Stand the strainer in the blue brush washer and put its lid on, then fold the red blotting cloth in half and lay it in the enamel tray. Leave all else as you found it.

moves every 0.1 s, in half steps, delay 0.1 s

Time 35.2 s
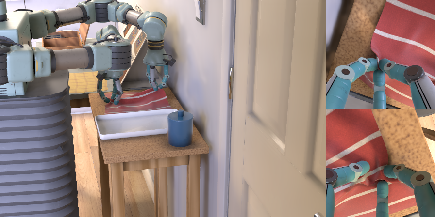C521 R453676725500600500434500575023t500474646i511506647m485513646e465612655 L495666733500600500468500405000t500505647i507493648m493494643e442601778

Ri496497500
Ri495497500
R502502497
Ri495496499
Ri494496499
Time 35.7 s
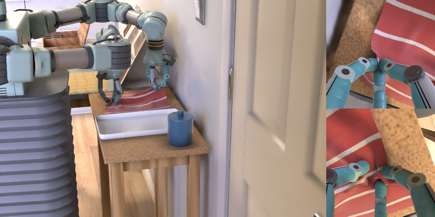C521 R453675724499600500434500575021t500473646i508505648m482510646e465612655 L495666732500600500468500405000t500505647i507493648m493494643e442601777

Ri494495499
Ri493495498
Rt500506498i490493493m507496497
Rt500518493i476486481m521488488
Rt500527486i468481468m532482476
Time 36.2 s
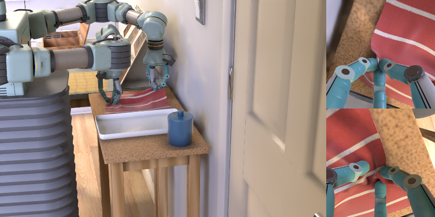C521 R453675724499600500434500575016t500474646i504503647m484509646e465612655 L495666732500600500468500405000t500505647i507493648m493494643e442601777

Rt500524487i470485470m532483475
hold
Ri471486471
hold
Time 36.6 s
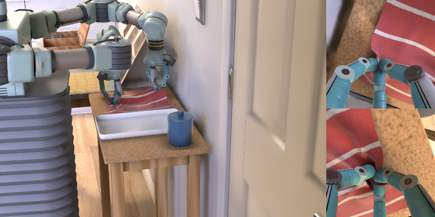C521 R454676724500600500434500575007t500483643i499497643m487505644e465613655 L495666732500600500468500405000t500505647i507493648m493494643e442601778

hold
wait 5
R497488498
R497476498
R497460498
